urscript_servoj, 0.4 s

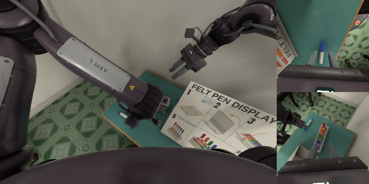R joints 136 64 -119 112 -65 43 61, 447 -187 229, 2 54 -84, 100 -4 0, 38. L joints 120 -2 -111 124 -70 12 86, 304 13 48, 14 20 -97, -82 57 0, 38. Torso joints 583. Base. Camera 127 -7 535, 59 -3 -81, -6 -100 0
servoj([2.3758, 1.1145, -2.0780, 1.9562, -1.1411, 0.7419, 1.0658]) # right
rq_move(168) # right
servoj([2.0929, -0.0431, -1.9453, 2.1563, -1.2135, 0.2158, 1.5088]) # left
rq_move(168) # left
set_torso([0.583])
set_base([0.000, 0.000, 0.0000])

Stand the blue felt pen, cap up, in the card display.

servoj([2.0909, -0.0636, -1.9490, 2.1498, -1.2198, 0.2146, 1.5236]) # left
set_base([0.000, 0.000, -0.0001])
